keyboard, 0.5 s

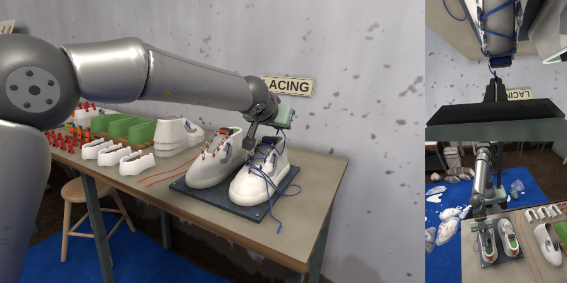R 180 210 668, 48 50 72, -83 -1 56, 3. Base. Camera 374, 0 36 93, 100 0 0

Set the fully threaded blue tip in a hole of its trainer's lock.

> a8 f6 s9 x3
